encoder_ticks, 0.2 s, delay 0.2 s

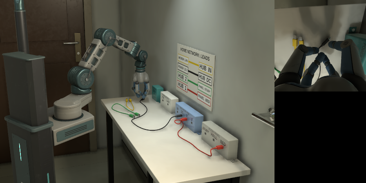R joints -24 34 31 93 -1 54 71, 637 -1 43, 4 0 -100, 18 -98 0, 17, tips 0 -18 157, 47 0 158, 0 17 158, 7 0 143. Torso joints 539. Base. Camera -942 -1349 666, 72 63 -28, 66 -75 0
1771,2436,2401,3112,2036,2657,2853,17,0,-18,157,47,0,158,0,17,158,7,0,143,539,0,0,2048

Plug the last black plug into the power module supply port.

1772,2422,2421,3094,2036,2655,2846,17,0,-18,157,47,0,157,0,18,158,7,0,144,539,0,0,2048
